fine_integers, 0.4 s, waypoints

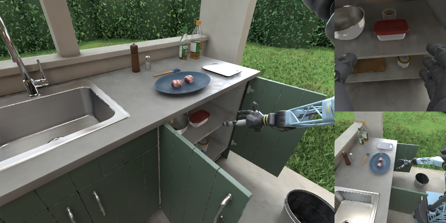R 474 677 173, 2 87 -50, 99 -8 -10, 132, tips 0 -79 176, 30 77 178, 0 77 178, -30 77 178. Camera -371 329 764, 55 63 -55, 76 -65 1
47402,67682,17336,-16695,-14585,-8676,13202,0,-7865,17602,3034,7668,17828,0,7667,17828,-3034,7667,17829

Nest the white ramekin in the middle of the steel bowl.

47628,82067,15614,-15929,-15317,-9556,13206,0,-7875,17595,3034,7661,17835,0,7661,17835,-3034,7661,17835
